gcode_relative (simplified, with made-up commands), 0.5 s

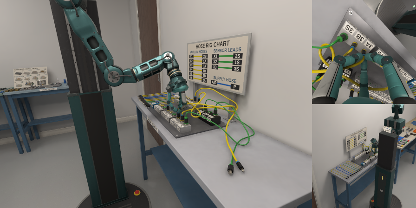R 214 395 968, 0 1 -100, -99 -16 -1, 7, tips 0 -13 152, 9 5 151, -10 6 151. Base. Camera 870 56 1230, -90 31 -30, 34 94 -6

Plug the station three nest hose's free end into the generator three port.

G91 G1 X-9.4 Y-24.2 Z53.0 A5.4 B-2.0 C-0.1 S18.6
M100 (thumb) 0.0 -2.0 0.3
M100 (index) 2.3 1.2 0.7
M100 (middle) -2.3 1.2 0.7
